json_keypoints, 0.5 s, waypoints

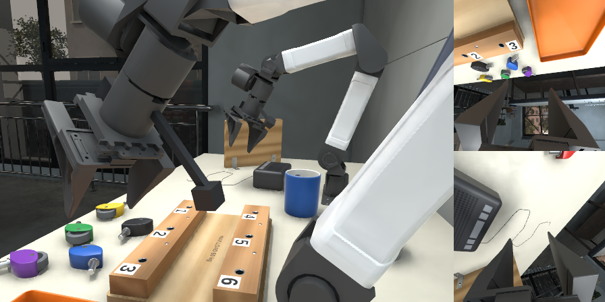R 333 -285 120, 46 3 -89, 60 72 34, 66. L 321 295 141, 64 -5 -77, 28 94 17, 75. Camera 75 564 265, 33 -93 -18, -94 -34 1
{"right": {"points": [277.8, -289.3, 226.7, 307.7, -316.0, 105.8, 359.2, -254.4, 135.2]}, "left": {"points": [244.2, 301.3, 233.3, 334.1, 339.6, 149.0, 307.1, 249.9, 133.0]}}

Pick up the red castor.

{"right": {"points": [278.1, -257.3, 217.6, 319.1, -277.5, 100.9, 344.1, -212.4, 121.0]}}
